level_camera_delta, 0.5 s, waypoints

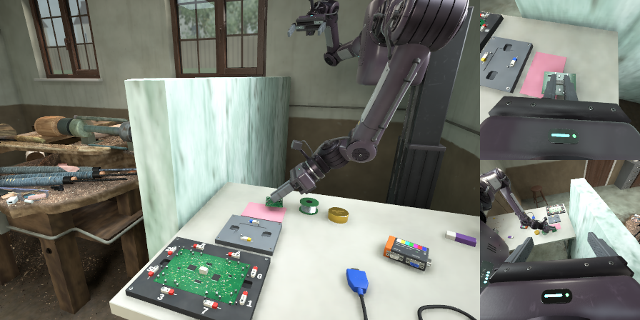R 258 -165 1118, -42 49 -76, -88 -2 48, 110. L 104 340 677, -75 66 7, 16 8 98, 14. Camera 375, 0 32 95, 100 0 0

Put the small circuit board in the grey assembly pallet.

R500500500500500500500 L474479454509448499486
